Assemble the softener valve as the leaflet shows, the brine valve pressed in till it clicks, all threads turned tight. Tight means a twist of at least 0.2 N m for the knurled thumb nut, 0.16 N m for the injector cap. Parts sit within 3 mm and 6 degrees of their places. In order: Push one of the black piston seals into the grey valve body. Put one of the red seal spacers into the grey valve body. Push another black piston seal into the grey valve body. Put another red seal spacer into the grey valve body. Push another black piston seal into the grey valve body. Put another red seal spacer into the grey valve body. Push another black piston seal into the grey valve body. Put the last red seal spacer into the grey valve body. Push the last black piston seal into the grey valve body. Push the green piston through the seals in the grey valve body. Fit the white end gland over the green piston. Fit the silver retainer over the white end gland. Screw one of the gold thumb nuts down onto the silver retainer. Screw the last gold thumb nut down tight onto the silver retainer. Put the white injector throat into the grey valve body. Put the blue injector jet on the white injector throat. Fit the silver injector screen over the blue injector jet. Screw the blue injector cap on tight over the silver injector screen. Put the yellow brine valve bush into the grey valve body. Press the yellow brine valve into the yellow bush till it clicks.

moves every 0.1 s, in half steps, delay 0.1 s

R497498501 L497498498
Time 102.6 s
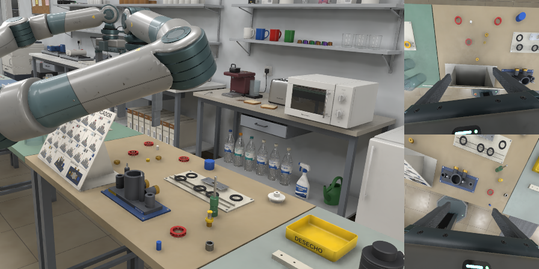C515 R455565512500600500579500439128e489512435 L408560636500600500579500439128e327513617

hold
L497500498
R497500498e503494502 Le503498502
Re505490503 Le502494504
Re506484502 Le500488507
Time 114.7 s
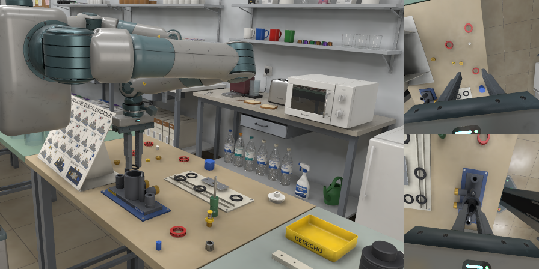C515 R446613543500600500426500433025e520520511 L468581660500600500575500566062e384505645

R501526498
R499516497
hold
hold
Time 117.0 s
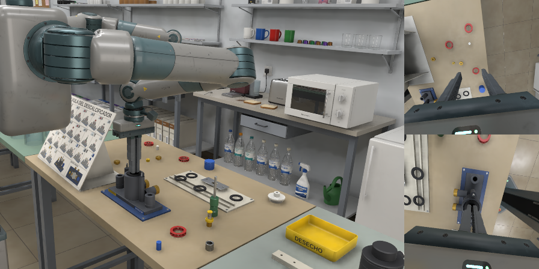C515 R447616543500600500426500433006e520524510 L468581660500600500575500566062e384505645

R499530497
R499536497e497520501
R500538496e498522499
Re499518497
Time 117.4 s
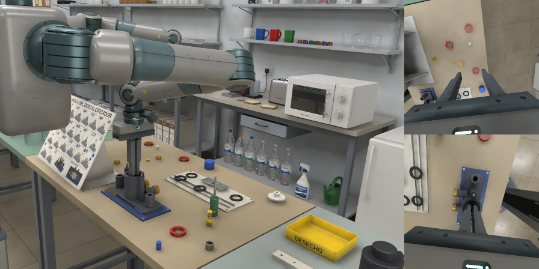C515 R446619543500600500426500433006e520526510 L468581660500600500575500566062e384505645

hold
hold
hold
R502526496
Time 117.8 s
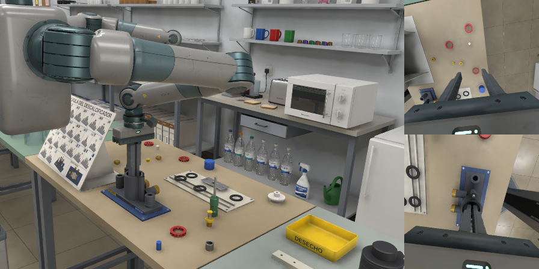C515 R446622543500600500426500433006e520527511 L468581660500600500575500566062e384505645

R502542496
R502558496
R500564496
R500562496
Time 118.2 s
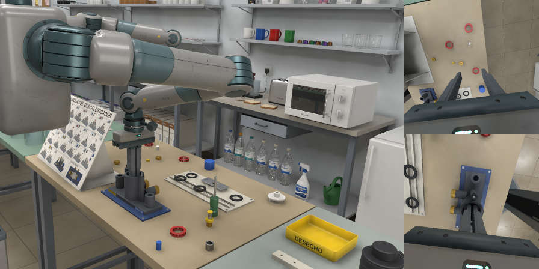C515 R446626543500600500426500433006e519531510 L468581660500600500575500566062e384505645

R500558496
R500548496e494532498
R500542496e494526499
R500536496
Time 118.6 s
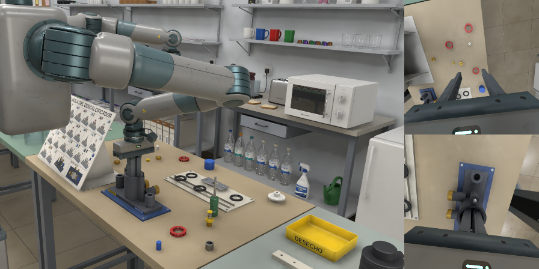C515 R446634543500600500426500433006e518537510 L468581660500600500575500566062e384505645

R500532496
R501526494
hold
hold
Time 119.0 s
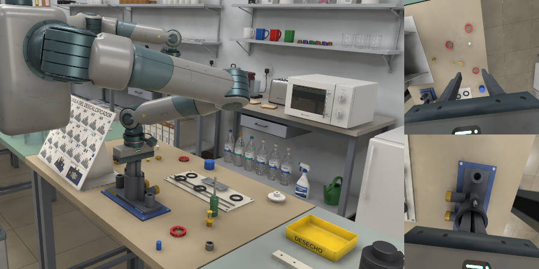C515 R446637543500600500426500433006e518539510 L468581660500600500575500566062e384505645

hold
R501498494
R501472494
R501440494
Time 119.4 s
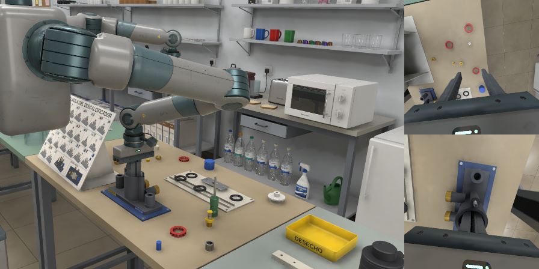C515 R446637543500600500426500433006e518539510 L468581660500600499575500566062e384505645

R499410497e512434503
R499398497e511418505
R500398496
R507402494
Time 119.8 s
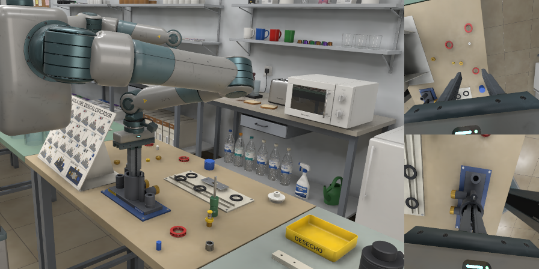C515 R447623543500600500426500433006e519530510 L468581660500600500575500566062e384505645

R518410488
R546432474
R571456457e547452407
R595486436e554472375
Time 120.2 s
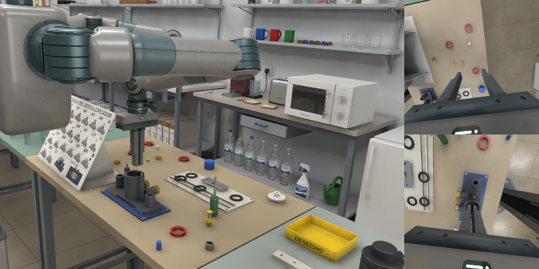C515 R451609541500600500426500433006e522518507 L468581660500600499575500566062e384505645

R602506424500500500540e551482361
R601526413500500500540
R592538409500500500540
R581546402500500500516
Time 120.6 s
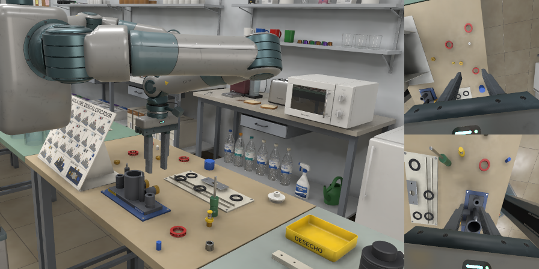C515 R468610529499600500426500433059e531514484 L468581660500600500575500566062e384504645

R573550396e517522350
R565552391e505520356
R555554389e496526357
R545558395e487546359
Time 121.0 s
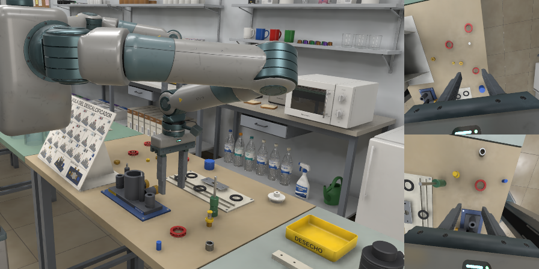C515 R481619511499600500426500432062e535518458 L468581660500600500575500566062e384505645

R533564408e481554377
R521566435499500497500
R510558463
R502538486
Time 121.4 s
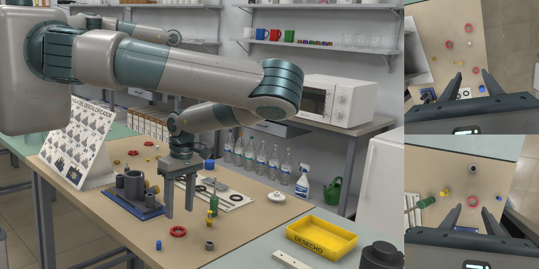C515 R487630497499600500426500432062e533526435 L468581659500600500575500566062e384505645

R499518497
R497504501
hold
hold
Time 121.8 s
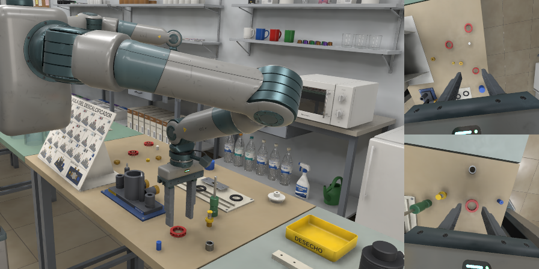C515 R487634496500600500426500432062e532529434 L468581660500600500575500566062e384505645

hold
hold
R497498501
R497498503
hold
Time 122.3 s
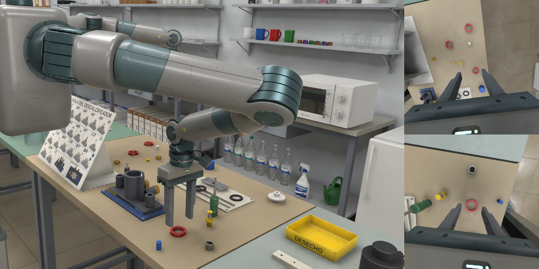C515 R487634496500600500426500432062e532529435 L468581660500600500575500566062e384505645

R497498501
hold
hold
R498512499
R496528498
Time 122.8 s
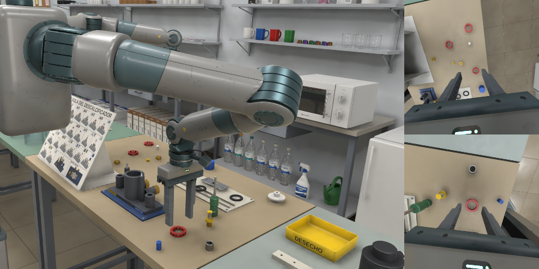C515 R487634496500600500426500432062e532529435 L468581660500600500575500566062e384505645

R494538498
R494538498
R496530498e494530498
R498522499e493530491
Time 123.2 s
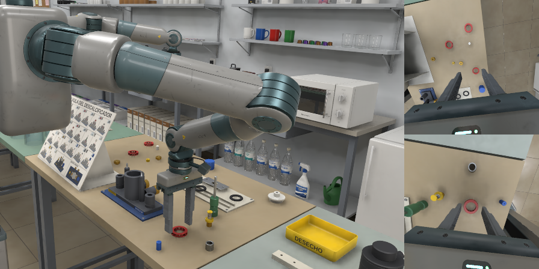C515 R486640496500600500426500433062e532532436 L468581660500600500575500566062e384505645

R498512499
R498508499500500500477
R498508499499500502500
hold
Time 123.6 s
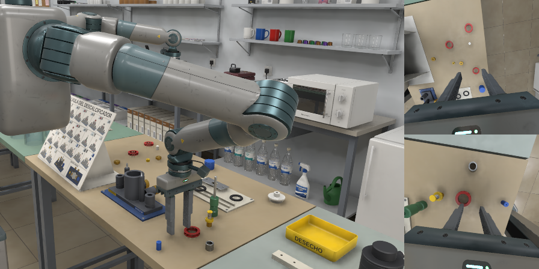C515 R487641497501600501426501432039e531536435 L468581660500600500575500566062e384505645

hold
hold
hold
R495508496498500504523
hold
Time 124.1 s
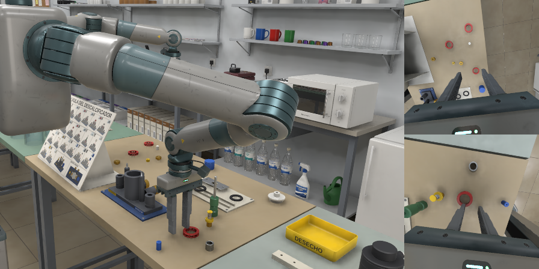C515 R487641497501600501426501432039e531536435 L468581660500600500575500566062e384505645

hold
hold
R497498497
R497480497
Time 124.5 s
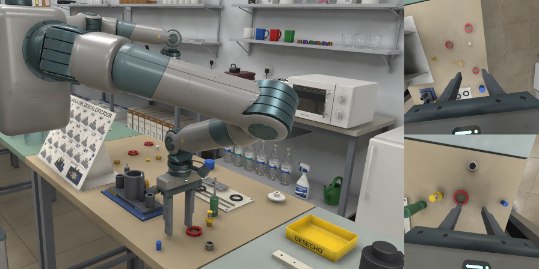C515 R487641496501600500426501432062e531536434 L468581660500600500575500566062e384505645

R497458497
R498434499
R496444498
R496474500
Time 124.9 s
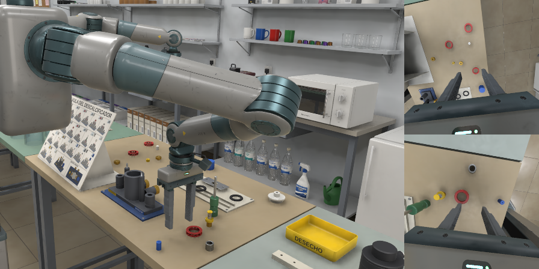C515 R487634496499600500426500432062e531533433 L468581660500600500575500566062e384505645

R498502499
hold
hold
hold
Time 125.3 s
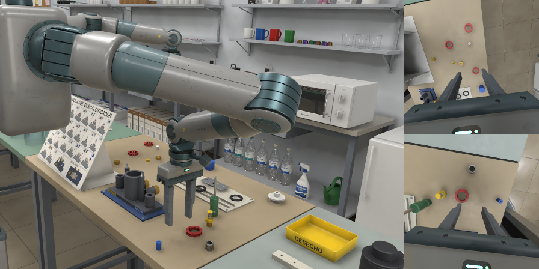C515 R486633496499600500426499432062e531532432 L468581660500600500575500566062e384505645

R498500499
hold
R504496500501508498500
R513488501501524498500e501490494
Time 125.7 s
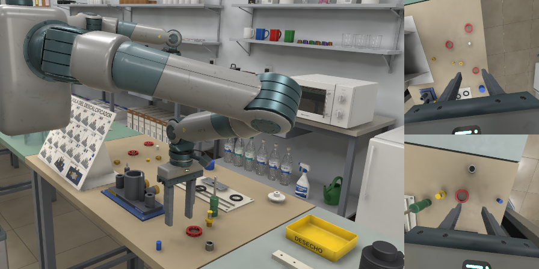C515 R487633496499600500426499432062e531532432 L468581660500600500575500566062e384505645

R527480503501544498500e498484488
R541474505500566500500
R548478505500574500500
R546488505500572500500
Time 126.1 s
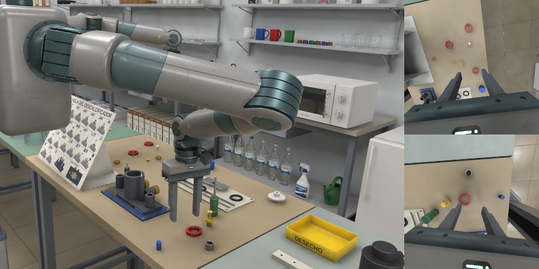C515 R492630497500600500411500455062e531530430 L468581660500600500575500566062e384505645

R534506502500554500500
R521522502501534498500
R509528500501518498500
hold
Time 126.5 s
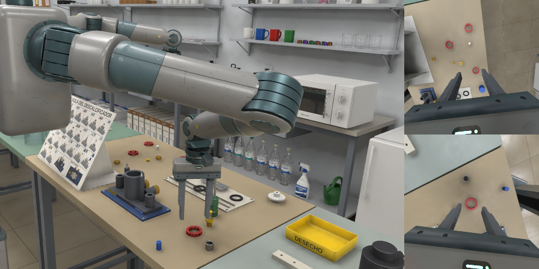C515 R498632497500600500401500484062e530530426 L468581660500600500575500566062e384505645

hold
R498500499500500500500
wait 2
R497498501
R497506501
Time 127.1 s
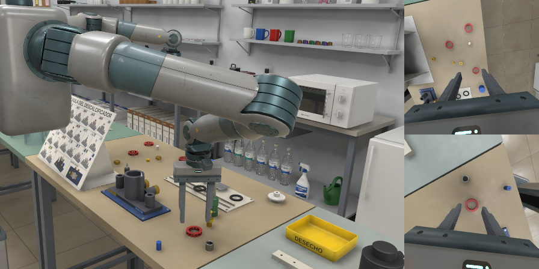C515 R498634497500600500401500486062e529532426 L468581660500600500575500566062e384505645

R497520501
R496532500e503512519
R496536500
R498534499
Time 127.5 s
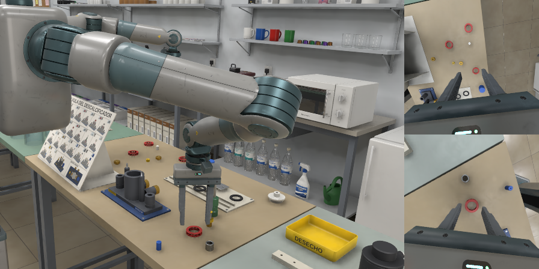C515 R498636497500600500401500486062e530533427 L468581660500600500575500566062e384505645

R498528499
R498518499
hold
hold
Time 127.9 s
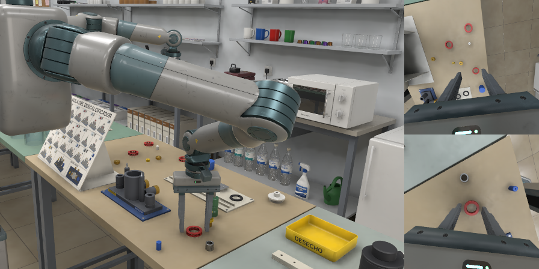C515 R498642498500600500401500486062e530535429 L468581660500600500575500566062e384505645

hold
R498498499500500500477
hold
hold
hold
